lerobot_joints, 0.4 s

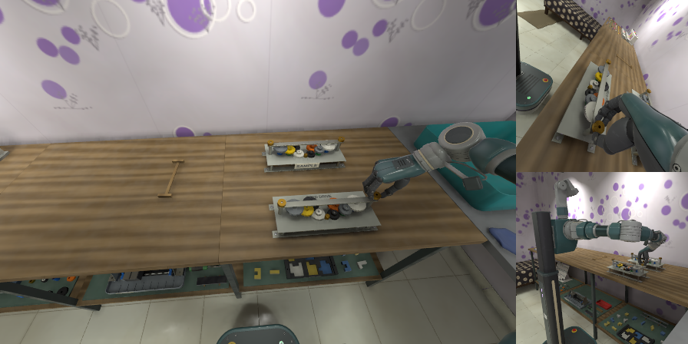R joints 94 83 -105 88 129 -73 -85, 440 -391 119, 0 1 -100, 18 98 1, 18, tips 16 30 124, 24 64 125, 6 62 125, -10 43 56, -22 42 51. Torso joints 674. Base. Camera 131 -11 593, 67 -5 -74, -7 -100 0
{"j1.pos": 94.0, "j2.pos": 83.3, "j3.pos": -104.6, "j4.pos": 88.1, "j5.pos": 129.0, "j6.pos": -72.6, "j7.pos": -84.7, "grip.pos": 18, "thumb_x.pos": 16.2, "thumb_y.pos": 30.2, "thumb_z.pos": 124.2, "index_x.pos": 24.3, "index_y.pos": 64.0, "index_z.pos": 125.0, "middle_x.pos": 6.5, "middle_y.pos": 61.5, "middle_z.pos": 125.4, "ring_x.pos": -10.1, "ring_y.pos": 43.2, "ring_z.pos": 55.7, "little_x.pos": -22.0, "little_y.pos": 42.3, "little_z.pos": 50.9, "t1.pos": 673.7, "forward.pos": 0.0, "left.pos": 0.0, "turn_left.pos": 0.0}

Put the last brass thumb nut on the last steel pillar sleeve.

{"j1.pos": 92.9, "j2.pos": 94.0, "j3.pos": -102.7, "j4.pos": 103.6, "j5.pos": 112.7, "j6.pos": -51.0, "j7.pos": -44.1, "grip.pos": 3, "thumb_x.pos": 17.4, "thumb_y.pos": 41.1, "thumb_z.pos": 121.3, "index_x.pos": 23.3, "index_y.pos": 58.3, "index_z.pos": 123.4, "middle_x.pos": 6.2, "middle_y.pos": 55.7, "middle_z.pos": 123.3, "ring_x.pos": -10.2, "ring_y.pos": 43.5, "ring_z.pos": 55.5, "little_x.pos": -21.4, "little_y.pos": 41.9, "little_z.pos": 51.3, "t1.pos": 669.1, "forward.pos": -0.2, "left.pos": -0.1, "turn_left.pos": 0.0}
